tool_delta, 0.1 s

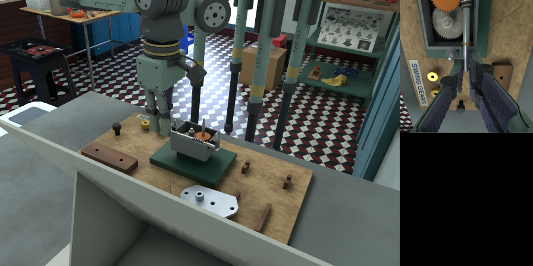R -57 345 548, 0 100 0, -47 0 -88, 7. Camera 437, 3 55 83, 100 -5 0

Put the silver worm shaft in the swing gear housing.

R500500504500500500493
